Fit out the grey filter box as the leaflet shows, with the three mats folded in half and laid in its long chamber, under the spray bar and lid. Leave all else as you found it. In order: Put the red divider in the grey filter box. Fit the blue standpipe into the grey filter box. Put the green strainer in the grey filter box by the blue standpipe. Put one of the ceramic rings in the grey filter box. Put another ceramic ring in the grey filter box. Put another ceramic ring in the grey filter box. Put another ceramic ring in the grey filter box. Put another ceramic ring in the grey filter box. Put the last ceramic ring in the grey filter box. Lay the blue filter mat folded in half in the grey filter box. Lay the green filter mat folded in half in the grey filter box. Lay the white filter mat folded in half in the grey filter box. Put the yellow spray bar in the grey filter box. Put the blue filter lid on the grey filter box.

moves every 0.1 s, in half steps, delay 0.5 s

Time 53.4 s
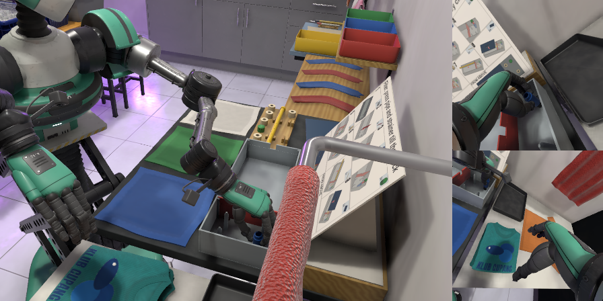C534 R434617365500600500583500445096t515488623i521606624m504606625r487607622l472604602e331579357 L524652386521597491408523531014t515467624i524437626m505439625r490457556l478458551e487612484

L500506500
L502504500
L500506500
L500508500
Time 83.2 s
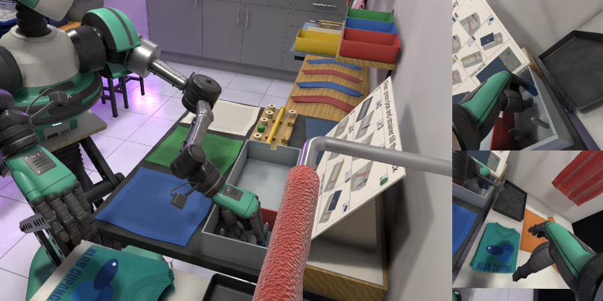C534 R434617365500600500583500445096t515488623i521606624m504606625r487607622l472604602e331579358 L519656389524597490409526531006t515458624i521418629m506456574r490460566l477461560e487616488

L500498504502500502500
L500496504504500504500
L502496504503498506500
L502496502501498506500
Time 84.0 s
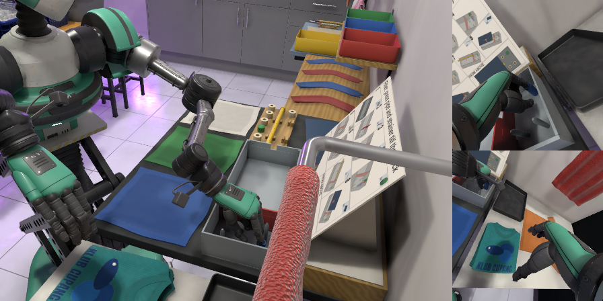C534 R434617365500600500583500445096t515488623i521606624m504606625r487607622l472604602e331579358 L519656389521597491408522532008t514460625i521418629m506456574r490460566l477461560e487615487

L502494502i500490498
L502496502500500500500
hold
Li500489498
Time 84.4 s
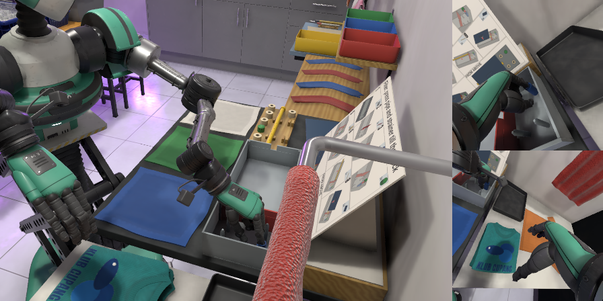C534 R434617365500600500583500445096t515488623i521606624m504606625r487607622l472604602e331579358 L519656389514599494406516532008t514460625i521418629m506456574r490460566l477461560e487615486

hold
L500496502
hold
Li500489498
hold
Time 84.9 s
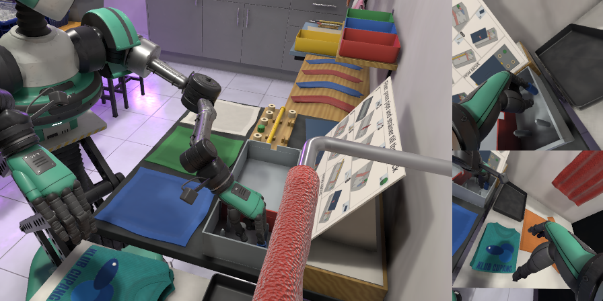C534 R434617365500600500583500445096t515488623i521606624m504606625r487607622l472604602e331579358 L519656389511599494406512532008t514460625i521417629m506456574r490460566l477461560e487614486

L502494500500498500500
L502494500502498504500i501489498
L502492500501500506500
L502492500501500506500
L502492498501500506500
L500492498503500506500i500489498
L500492498503500506500i501489498
L502492498501500506500
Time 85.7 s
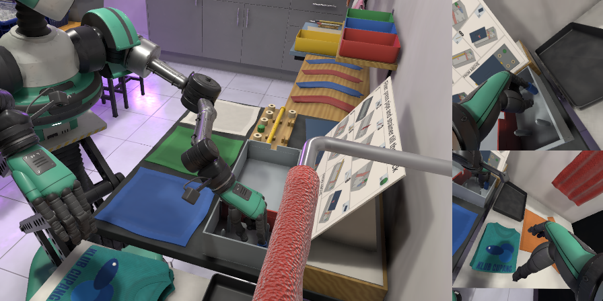C534 R434617365500600500583500445096t515488623i521606624m504606625r487607622l472604602e331579358 L519655389508600496406509532009t514460625i522417629m506456574r490460566l477461560e487614485

hold
Li501489498
hold
hold
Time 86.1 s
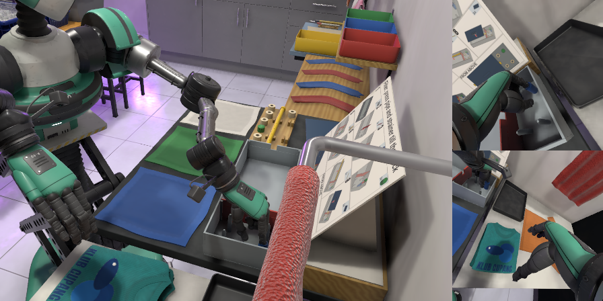C534 R434617365500600500583500445096t515488623i521606624m504606625r487607622l472604602e331579358 L520655389503600498405503532009t514460625i521415629m506456574r490460566l477461560e486613484

Li501490498
Li501490498
hold
Li501489498
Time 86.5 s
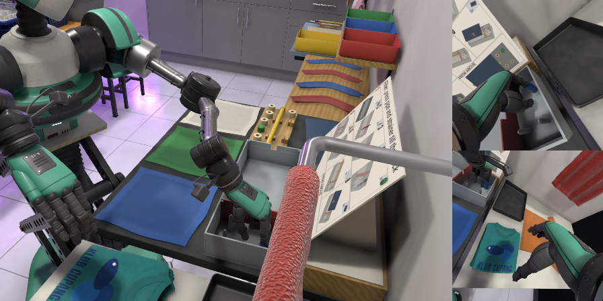C534 R434617365500600500583500445096t515488623i521606624m504606625r487607622l472604602e331579358 L520654389500600499405500531010t514460625i521414629m506456574r490460566l477461560e486612483

L498494500498504498500
L500494504498516498500
L499492510498530498500i501492498
L499492512498540498500i501492498
L499492512498542498500i501491498
L501494512498540498500i501490497e516494542
L503492512498540498500e514492540
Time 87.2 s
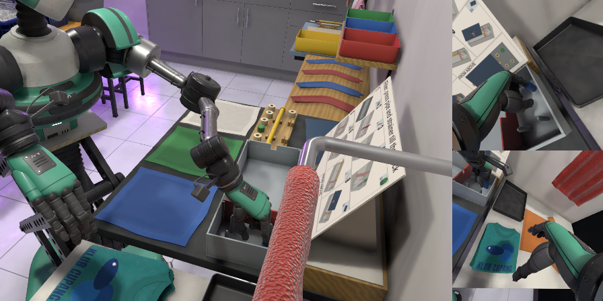C534 R434617365500600500583500445096t515488623i521606624m504606625r487607622l472604602e331579358 L520655389500600499405500532013t514460625i521409628m506456574r490460566l477461560e486612483

L505492513496540498500i501491497e510494537
L503494510496536498500e507496531
L497494506498508498500i501489497
L490494497498478498500
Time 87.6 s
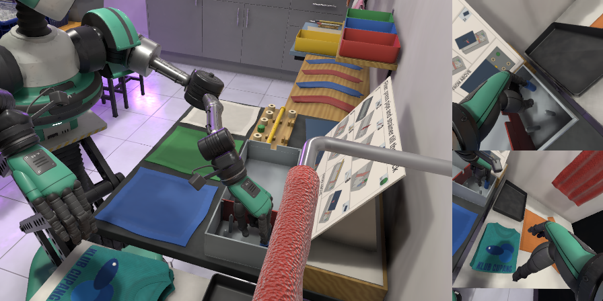C534 R434617365500600500583500445096t515488623i521606624m504606625r487607622l472604602e331579358 L520654391499600499415500553013t514460625i520408628m506456574r490460566l477461560e489613490

L487494491498462498500
L487494491498460498500i500490497
L489494491498458498500
L491494489498458498500i500490497
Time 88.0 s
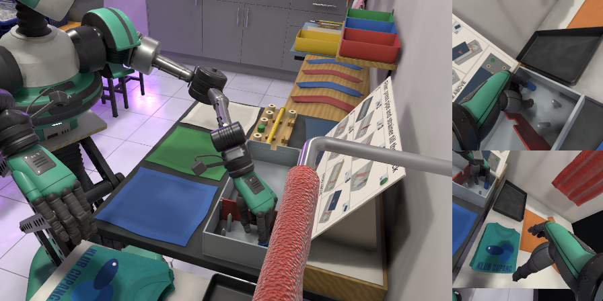C534 R434617365500600500583500445096t515488623i521606624m504606625r487607622l472604602e331579358 L521654394499600498433500574013t514460625i520408628m506456574r490460566l477461560e491612497

L491494487500458498500
L491494487500458498500i500490497
L491494487500460496500
L493494487498460496500
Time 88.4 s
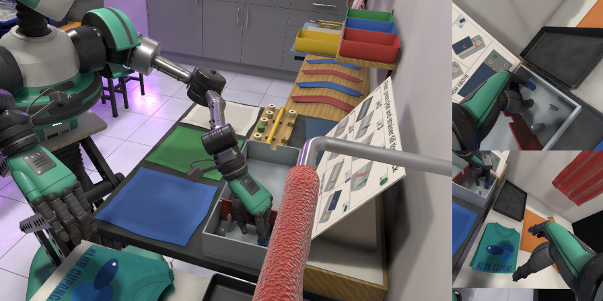C534 R434617365500600500583500445096t515488623i521606624m504606625r487607622l472604602e331579358 L519654393499600499419500559014t514460625i521406627m506456574r490460566l477461560e490612493

L493492487498458496500i500491497e481488452
L495492487500464498500
L498492498500492496500i500491497
L501494508500520496500
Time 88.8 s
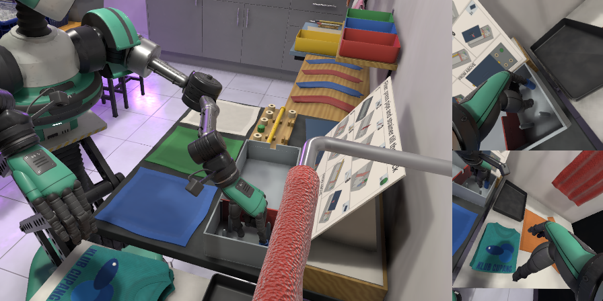C534 R434617365500600500583500445096t515488623i521606624m504606625r487607622l472604602e331579358 L517654390499600499406499533015t514460625i522403627m506456574r490460566l477461560e487613484

L502494516498538496500i501491496
L505494515498542498500i501491496
L505494513498542498500
L505494513498542498500i501490496
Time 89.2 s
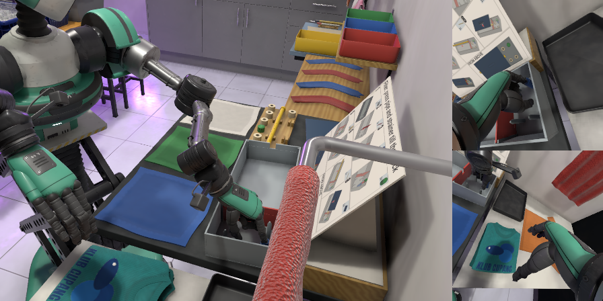C534 R434617365500600500583500445096t515488623i521606624m504606625r487607622l472604602e331579358 L516654387499600499400500506017t514460625i523401626m506456574r490460566l477461560e483611475

L505494511498542498500
L507494511498542496500
L509492509498542496500i502489496
L509492509498542498500i502489496e514490538
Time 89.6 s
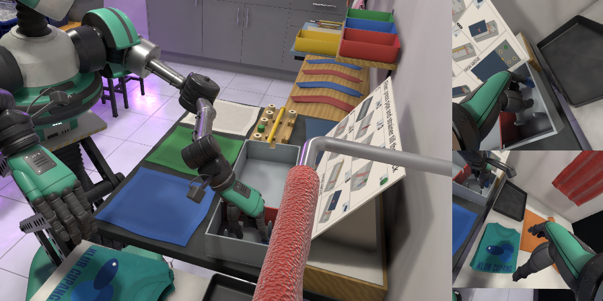C534 R434617365500600500584500445096t515488623i521606624m504606625r487607622l472604602e331579358 L517653390499600498403500526017t514460625i522400626m506456574r490460566l477461560e486612482

L509492507496542498500i501488496
L510492505496538498500
L502490500496512498500i502488496
L495492493496482498500i501489496
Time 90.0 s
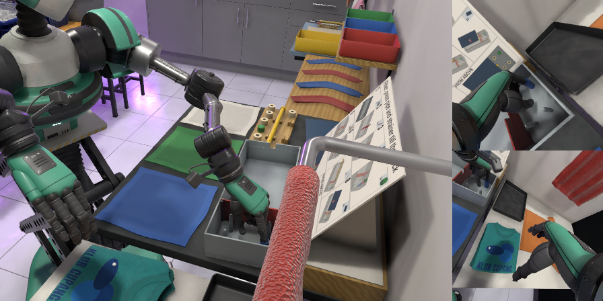C534 R434617365500600500583500445096t515488623i521606624m504606625r487607622l472604602e331579358 L519654393499600499416500555016t514460625i520401626m506456574r490460566l477461560e490613492

L487492489498464498500
L487492487498460498500i501490496
L487492487498460498500
L489492487498460498500i501491496
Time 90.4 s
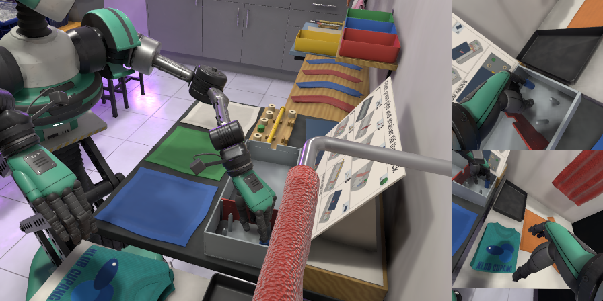C534 R434617365500600500583500445096t515488623i521606624m504606625r487607622l472604602e331579357 L520653394499600499432500574016t514460625i519401626m506456574r490460566l477461560e491611497

L489492487498460498500
L491492487498462496500i500492496
L493492491498474496500i500492496
Li500492496
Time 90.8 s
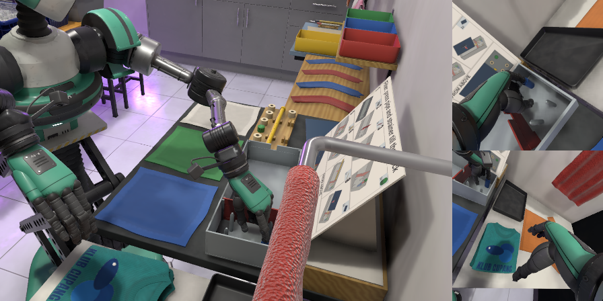C534 R434617365500600500583500445096t515488623i521606624m504606625r487607622l472604602e331579357 L519653393499600499418500557018t514460625i519398624m506456574r490460566l477461560e490612491

Li500492496
L502494500i500492496
Li500492495
Li500491495
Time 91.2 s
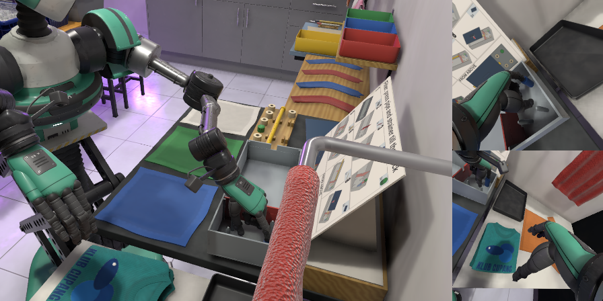C534 R434617365500600500583500445096t515488623i521606624m504606625r487607622l472604602e331579357 L517653391499600498407500536020t514460625i520395623m506456574r490460566l477461560e488613486

L500494500500500498500i501491495
L496494504500500500500i501491495
L489496507500498502500i501491495e504494504
L485498509500498502500i500493495
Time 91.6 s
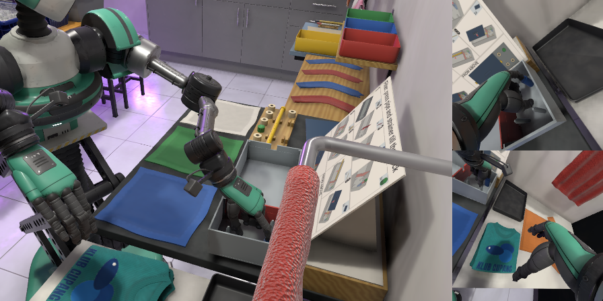C534 R434617365500600500583500445096t515488623i521606624m504606625r487607622l472604602e331579357 L517653390500600498405500532020t514460625i519394621m506456574r490460566l477461560e487613484

L485498509502500502500i500495495
L485498511502500502500i500495496
L489496511502500502500t500501499i499495496
L489498509500498502500i499496496
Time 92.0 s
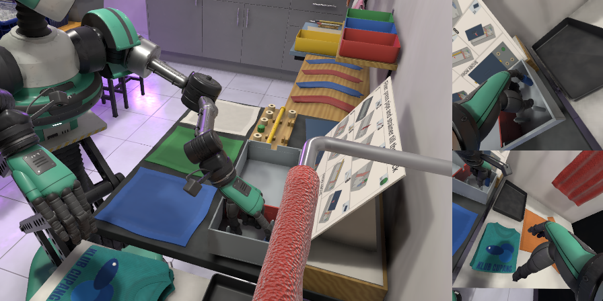C534 R434617365500600500583500445096t515488623i521606624m504606625r487607622l472604602e331579357 L516653391499600499405499532022t514460625i520391618m506456574r490460566l477461560e487613484

L489498509500498502500i499496495
Lt500500501i499496495
Li499496495
L500496504500498498500i499496495
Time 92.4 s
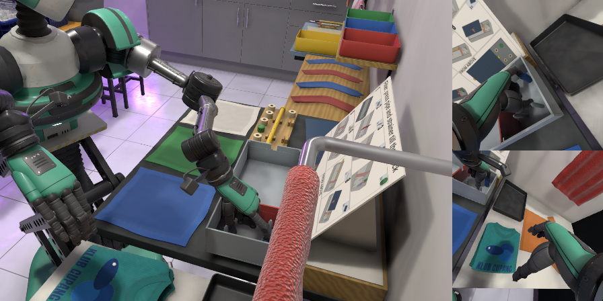C534 R434617365500600500583500445096t515488623i521606624m504606625r487607622l472604602e331579357 L513654392495600500405496532025t514460625i522385613m506456574r490460566l477461560e487613485

Li500496495
Li500497495
Li500497494
Li500496494
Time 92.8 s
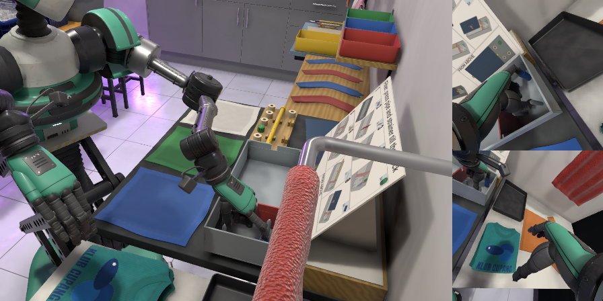C534 R434617365500600500583500445096t515488623i521606624m504606625r487607622l472604602e331579357 L511654393493600500406493532028t514461624i524380609m506456574r490460566l477461560e488613486

Li500496494
Li500497494
Li501497494
Lt503500500i501496496m500500501
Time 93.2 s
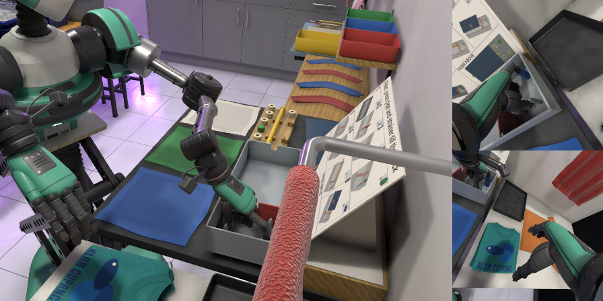C534 R434617365500600500583500445096t515488623i521606624m504606625r487607622l472604602e331579358 L511654393493600501405493532029t514461625i525377604m506456574r490460566l477461560e487613486

Lt526492497i501494499m499501515r500501505l500500501
Lt545476486i502486499m498471545r499491535l500500514
Lt547459469i502485498m498418543r495448553l494476540
Lt536445454i498486495m499399511r493404529l485433534
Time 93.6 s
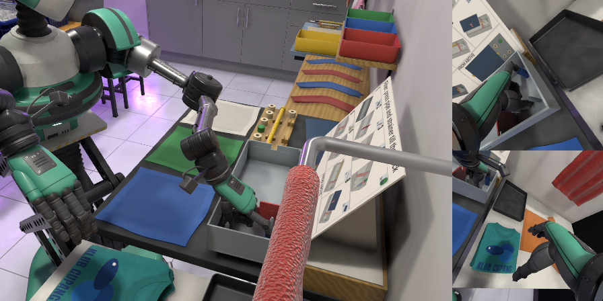C534 R434617365500600500583500445096t515488623i521606624m504606625r487607622l472604602e331579358 L511654393493600501405493531030t514461625i524375599m506456574r490460566l477461560e487613486

Lt514453455i491489495m500427484r494412500l483424510
Lt493472472i497490493r498453482l486445485
Lt499493490i498494496m500495496l494479487
Lt499503504i497498500m500521512r502491494l498495496
